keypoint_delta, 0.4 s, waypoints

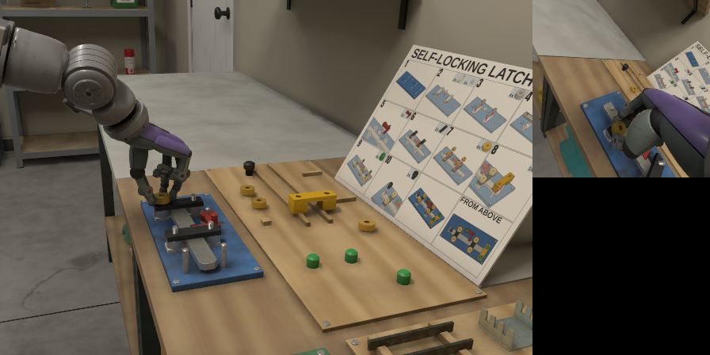R -161 331 793, -1 100 0, 69 0 72, 17, tips 12 31 121, 24 61 122, 6 65 123, -8 29 69, -17 30 59. Base. Camera 376, 1 35 94, 100 -3 0

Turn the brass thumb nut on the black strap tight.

R501500501506500515494499483t508528487i497488496m500483493r500500495l500501499 B500500500
